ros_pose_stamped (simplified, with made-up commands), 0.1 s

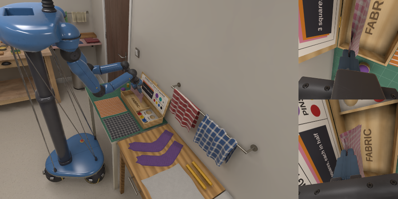R 626 -126 186, 39 0 -92, -92 1 -39, 2. L 628 32 186, 40 0 -92, -92 1 -40, 2. Base. Camera -56 -1277 1108, 45 66 -60, 86 -50 10
right_pose: {position: {x: 0.6259, y: -0.1259, z: 0.1864}, orientation: {x: -0.689, y: 0.696, z: -0.142, w: 0.143}}
right_gripper: {position: 0.0023}
left_pose: {position: {x: 0.6278, y: 0.0316, z: 0.1860}, orientation: {x: -0.690, y: 0.695, z: -0.142, w: 0.145}}
left_gripper: {position: 0.0023}
base: {forward: 0.0000, left: 0.0000, turn_left: 0.000}

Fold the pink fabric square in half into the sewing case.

right_pose: {position: {x: 0.6567, y: -0.1379, z: 0.1789}, orientation: {x: -0.688, y: 0.694, z: -0.149, w: 0.149}}
right_gripper: {position: 0.0000}
left_pose: {position: {x: 0.6586, y: 0.0197, z: 0.1785}, orientation: {x: -0.689, y: 0.693, z: -0.149, w: 0.151}}
left_gripper: {position: 0.0000}
base: {forward: 0.0001, left: 0.0002, turn_left: 0.000}
